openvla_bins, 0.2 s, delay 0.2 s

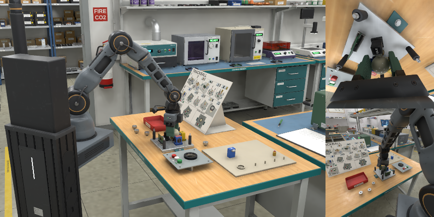R 46 113 1659, 0 95 30, 37 -28 89, 44. Base. Camera 666, 0 -95 -30

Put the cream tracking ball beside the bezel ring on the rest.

128 118 125 128 128 128 97 128 128 128
